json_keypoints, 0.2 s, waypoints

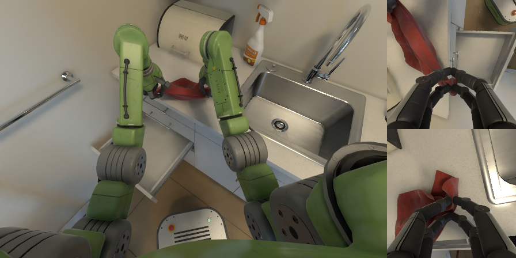R 602 -171 982, 29 -7 -96, -83 -52 -21, 0, tips 18 -6 147, 18 9 148, -18 4 147, -18 -5 147. L 592 52 1020, 30 -7 -95, -69 68 -27, 0, tips 18 3 147, 18 -5 148, -18 -6 147, -18 8 147. Camera 103 -13 1475, 53 -9 -84, -17 -98 0
{"right": {"points": [568.0, -163.0, 1096.6, 610.6, -165.9, 984.0, 594.0, -176.3, 979.8], "thumb": [18.5, -6.2, 147.1], "index": [18.4, 8.9, 147.9], "middle": [-18.4, 3.7, 147.2], "ring": [-18.4, -5.2, 147.5]}, "left": {"points": [557.0, 61.2, 1134.8, 585.6, 59.1, 1017.8, 599.3, 45.6, 1023.1], "thumb": [18.3, 3.2, 146.7], "index": [18.4, -5.5, 148.0], "middle": [-18.4, -5.7, 147.0], "ring": [-18.4, 8.0, 146.7]}}

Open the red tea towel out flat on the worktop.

{"right": {"points": [543.7, -160.8, 1073.9, 581.5, -167.1, 959.7, 564.9, -177.9, 956.6], "thumb": [18.4, 27.0, 123.6], "index": [18.4, -39.0, 109.1], "middle": [-18.4, -41.5, 108.0], "ring": [-18.4, 40.9, 108.1]}, "left": {"points": [533.0, 61.4, 1116.5, 560.8, 60.5, 999.4, 573.2, 44.9, 1004.2], "thumb": [18.4, -30.5, 121.6], "index": [18.4, 42.9, 106.3], "middle": [-18.4, 40.0, 109.1], "ring": [-18.4, -37.8, 109.4]}}
